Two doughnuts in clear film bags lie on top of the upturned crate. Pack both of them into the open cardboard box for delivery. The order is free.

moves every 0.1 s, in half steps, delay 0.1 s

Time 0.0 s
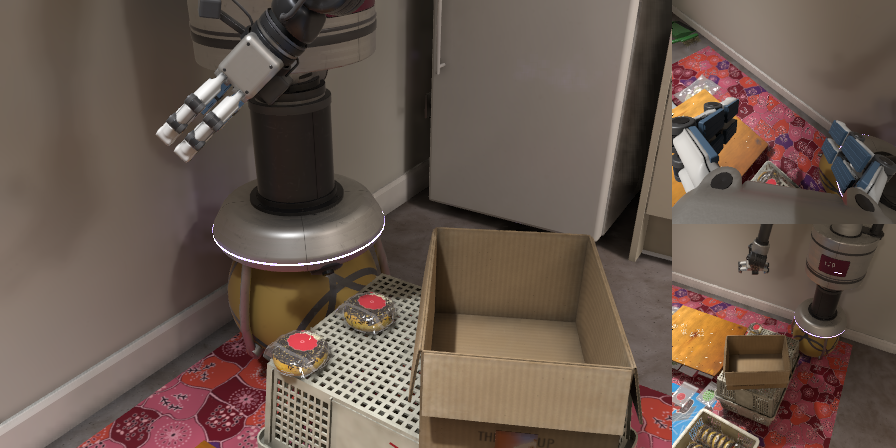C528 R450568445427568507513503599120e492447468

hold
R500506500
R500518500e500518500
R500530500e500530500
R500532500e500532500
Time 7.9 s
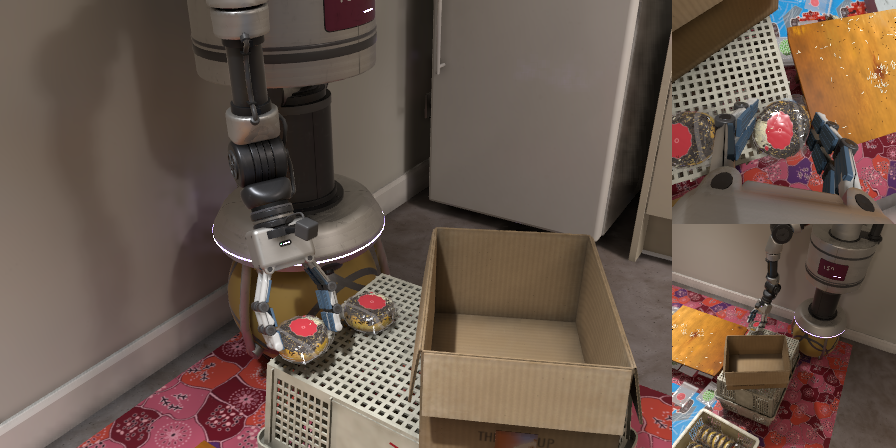C528 R481639443523588458411502455081e467501472

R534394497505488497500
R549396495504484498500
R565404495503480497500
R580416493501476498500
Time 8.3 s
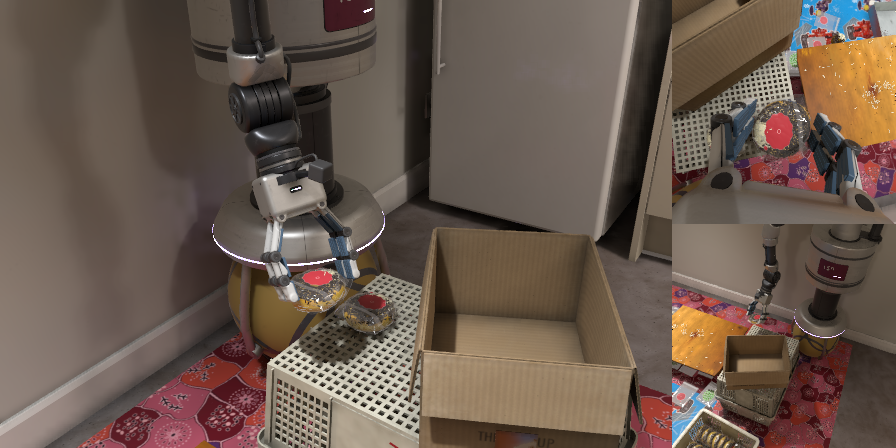C528 R491618442529589463416505445085e473479466

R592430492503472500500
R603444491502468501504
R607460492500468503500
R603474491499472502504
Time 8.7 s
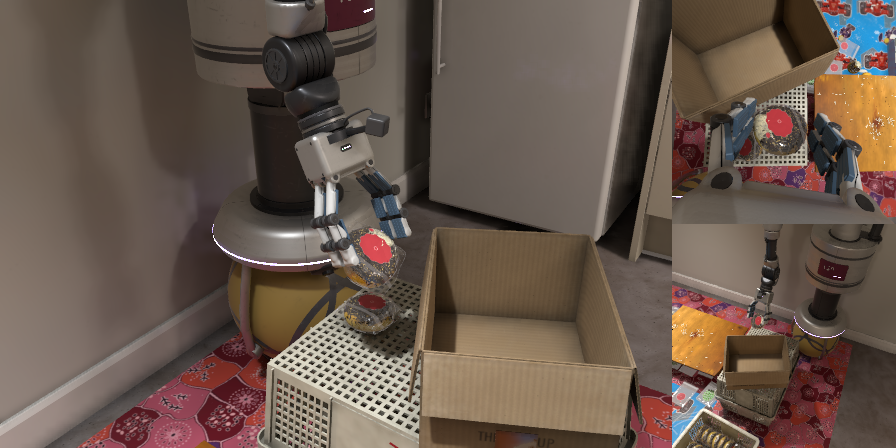C528 R512606440534589471430504429080e489466466

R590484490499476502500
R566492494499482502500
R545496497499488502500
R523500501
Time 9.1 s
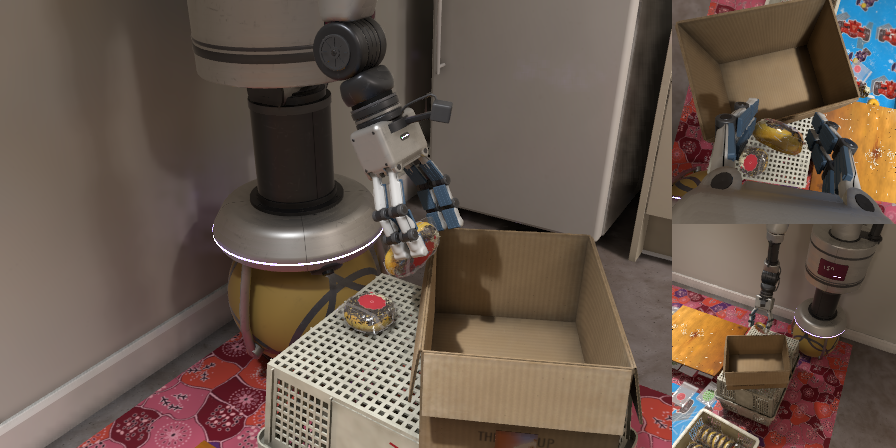C528 R526603439536590475440502420079e498465468

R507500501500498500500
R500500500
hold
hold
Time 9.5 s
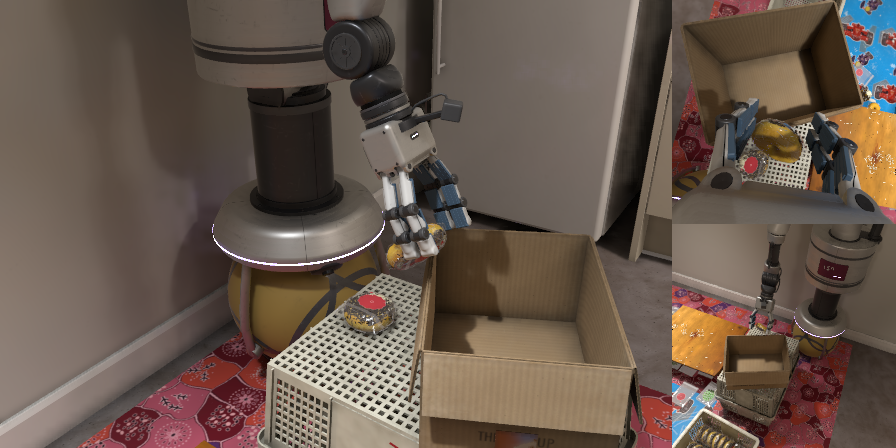C528 R528603439536590476441502419078e501465469

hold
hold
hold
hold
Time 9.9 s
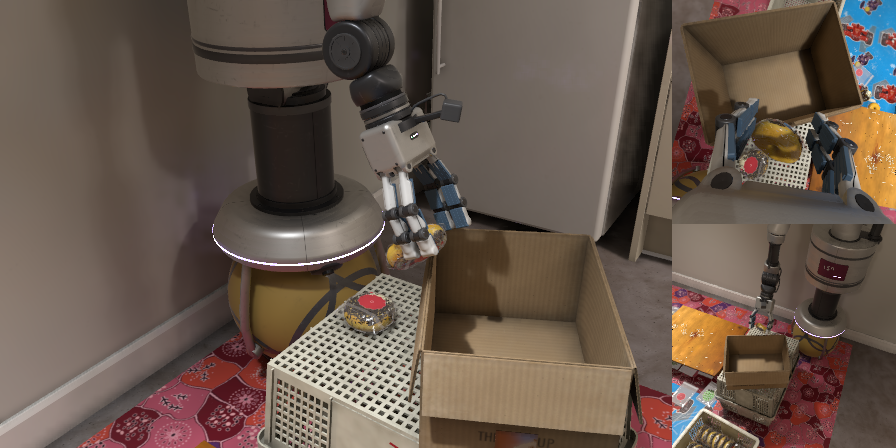C528 R528603439536590476441502419078e500465469

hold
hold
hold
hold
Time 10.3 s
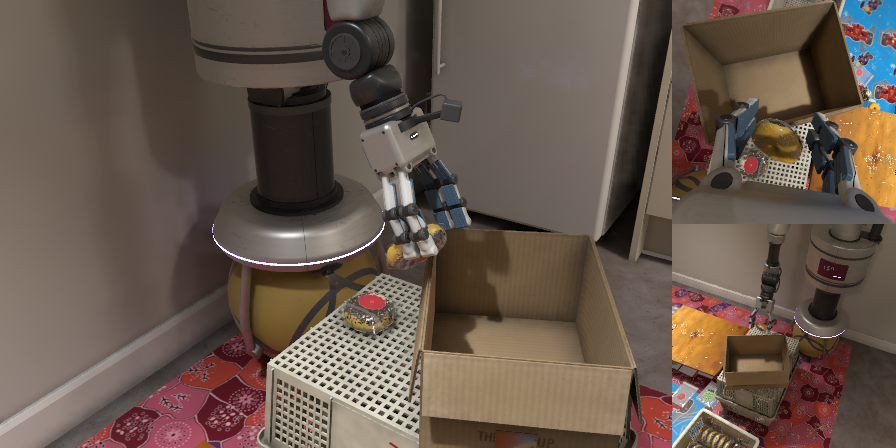C528 R528603439536590476441502419078e500465469

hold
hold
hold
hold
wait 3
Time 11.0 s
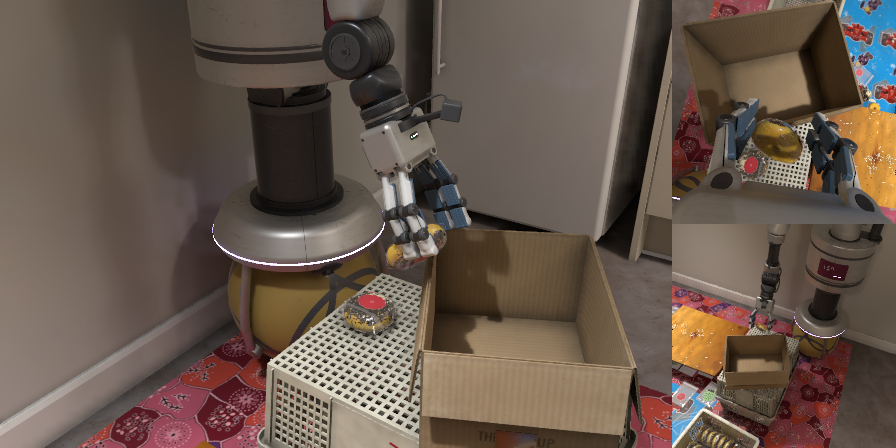C528 R528603439536590476441502419078e500465469

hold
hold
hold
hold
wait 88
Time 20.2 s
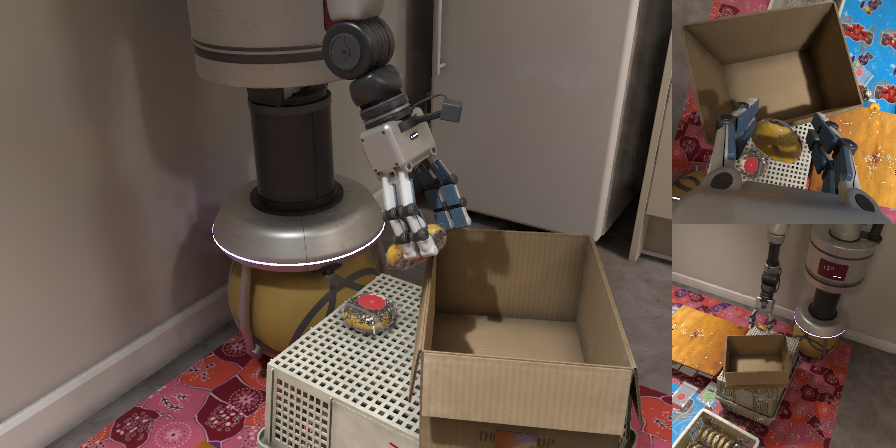C528 R528603439536590476441502419078e500465469

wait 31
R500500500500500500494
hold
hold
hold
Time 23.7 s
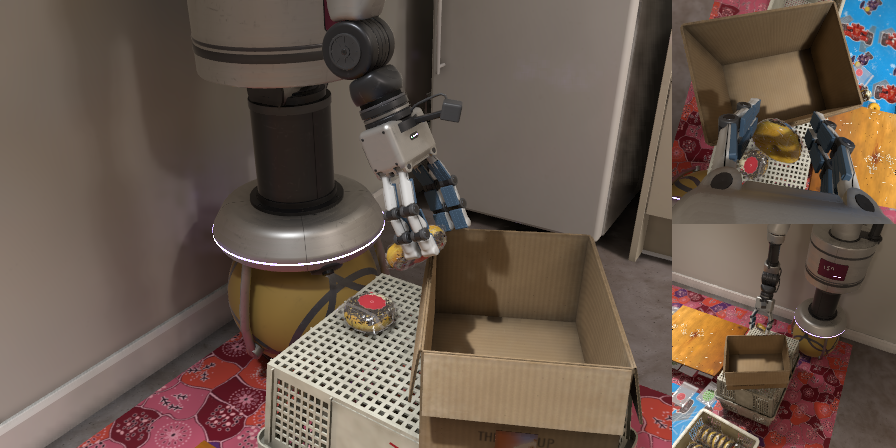C528 R528603439536590476441502419073e500465469

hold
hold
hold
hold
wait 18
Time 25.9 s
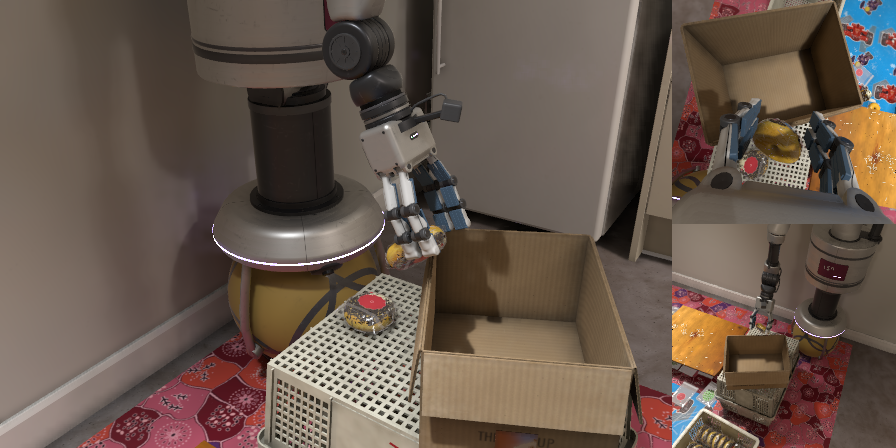C528 R528603439536590476441502419073e500465469

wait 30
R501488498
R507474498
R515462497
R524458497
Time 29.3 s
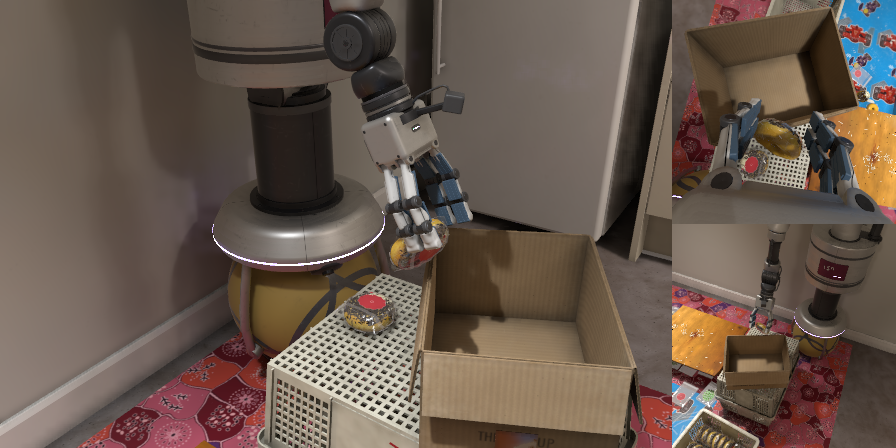C528 R529599439536590476441502419073e502460469

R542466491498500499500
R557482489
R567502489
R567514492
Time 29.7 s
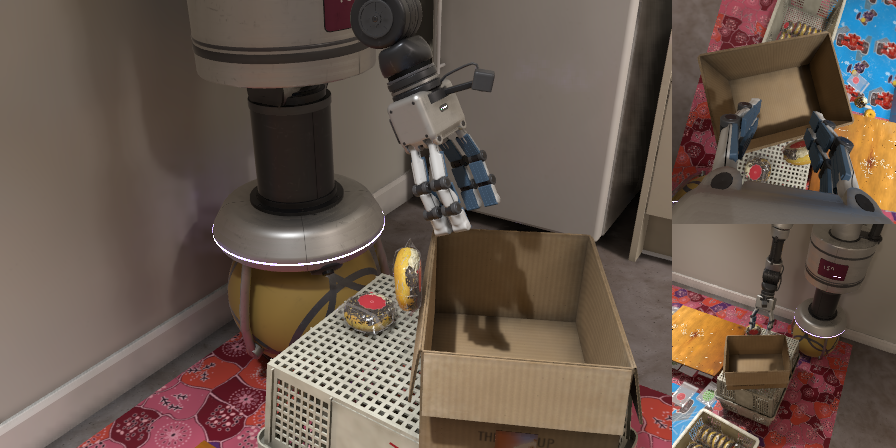C528 R538594437537590475441502419072e507457471

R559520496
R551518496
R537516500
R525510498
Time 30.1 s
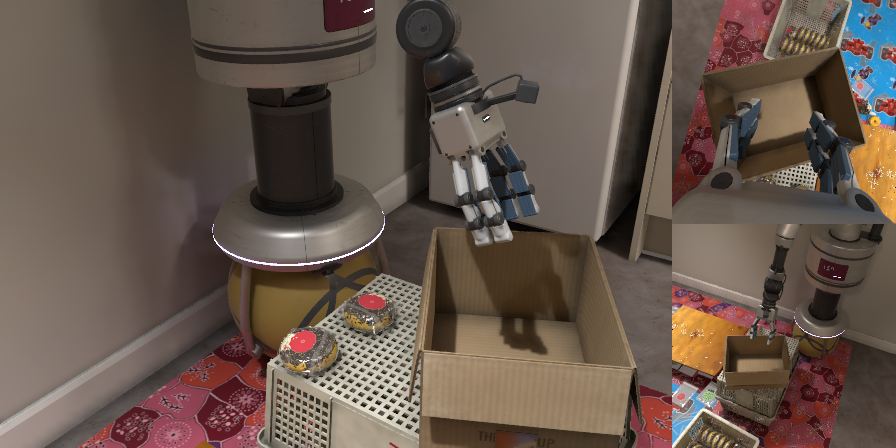C528 R551598436537590475441502419073e516463475

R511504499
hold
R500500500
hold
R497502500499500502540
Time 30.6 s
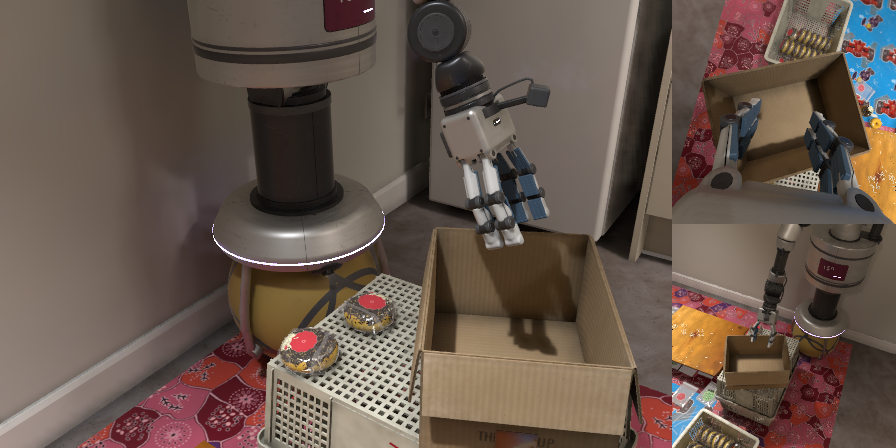C528 R553599436537590475441502419072e517464475

R479510503500498503540
R458520506502494501540
R435530508504490501538
R421538509506488502500
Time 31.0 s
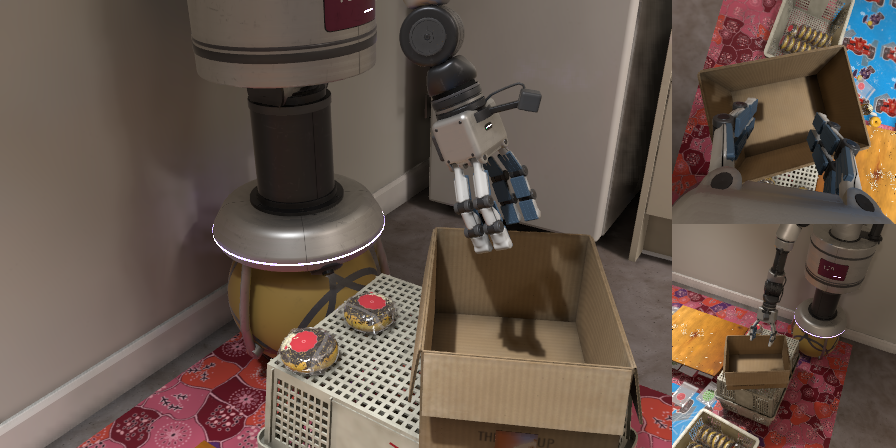C528 R547602436537590476443502418090e512466473

R411544511506488502500
R406546511504490501500
R407546513503490500500
R409548511503490500500
